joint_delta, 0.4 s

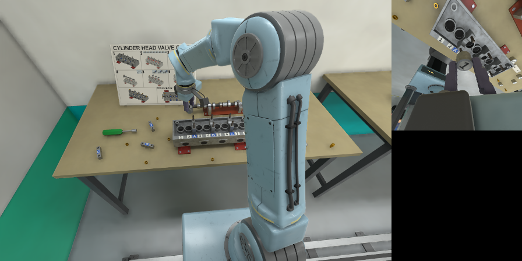R joints -11 24 13 100 -25 67 -44, 517 171 219, 0 -1 -100, 79 -61 0, 27. Torso joints 488. Base. Camera 17 178 672, 64 -5 -76, -8 -100 0

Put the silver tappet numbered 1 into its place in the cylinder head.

R465575512517501394531490
